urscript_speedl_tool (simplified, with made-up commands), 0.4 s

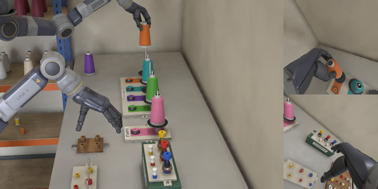R -138 606 1103, 0 100 0, 100 0 7, 96, tips 15 -12 123, 21 106 124, 4 106 125, -13 107 122, -28 104 102. L 5 554 2030, 28 94 -21, -58 -1 -81, 39, tips 14 -20 124, 23 -74 125, 6 -74 125, -10 -43 56, -22 -42 51. Base. Camera 1693, -1 41 91, 100 1 0

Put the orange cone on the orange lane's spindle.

right: speedl(in_tool([0.000, 0.000, 0.000, 0.00, 0.00, 0.00]), a=5)
right: rq_move(0)
right: set_thumb([0.000, 0.000, 0.000])
right: set_index([0.000, 0.000, 0.000])
right: set_middle([0.000, 0.000, 0.000])
right: set_ring([0.000, 0.000, 0.000])
right: set_little([0.000, 0.000, 0.000])
left: speedl(in_tool([-0.066, -0.007, 0.172, 0.00, 0.00, -0.02]), a=5)
left: rq_move(192)
left: set_thumb([0.000, 0.000, 0.000])
left: set_index([0.000, 0.000, 0.000])
left: set_middle([0.000, 0.000, 0.000])
left: set_ring([0.000, 0.000, 0.000])
left: set_little([0.000, 0.000, 0.000])
set_base([0.000, 0.000, 0.000])
